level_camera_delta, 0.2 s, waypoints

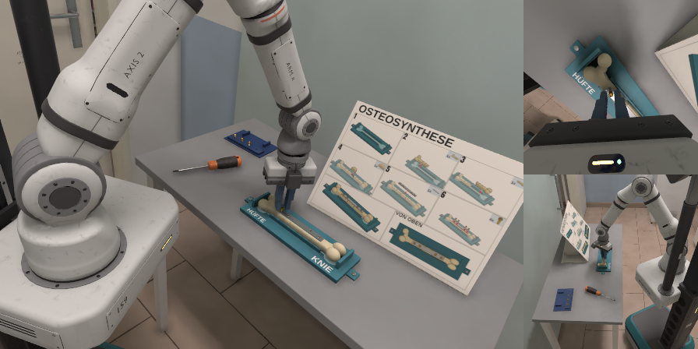R 118 537 681, 0 100 -1, 98 0 20, 12. Base. Camera 596, 7 56 83, 99 -12 0

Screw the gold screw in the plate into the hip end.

R500500500500439500500 B500500500
